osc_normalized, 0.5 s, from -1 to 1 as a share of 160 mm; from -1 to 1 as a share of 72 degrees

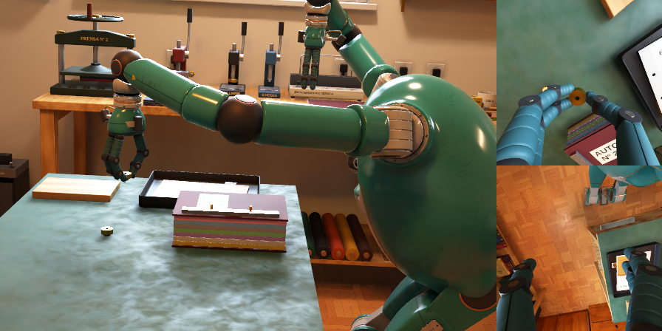R 309 -226 280, 0 0 -100, 0 100 0, 126, tips 0 -75 146, 12 74 147, -12 74 147. L 643 296 114, 1 -1 -100, -48 -88 0, 14, tips 0 16 144, 12 -16 146, -12 -15 146. Base. Camera 79 1731 538, 19 -95 -25, -98 -21 5

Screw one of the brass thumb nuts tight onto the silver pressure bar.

[0.000, 0.000, 0.000, 0.000, 0.000, 0.000, -1.00, 0.000, 0.000, 0.000, 0.000, 0.000, 0.000, 0.000, 0.000, 0.000, -0.591, 0.224, 0.174, -0.001, 0.001, 0.330, 1.00, 0.000, 0.000, 0.000, 0.000, 0.000, 0.000, 0.000, 0.000, 0.000, 0.000, 0.000, 0.000]
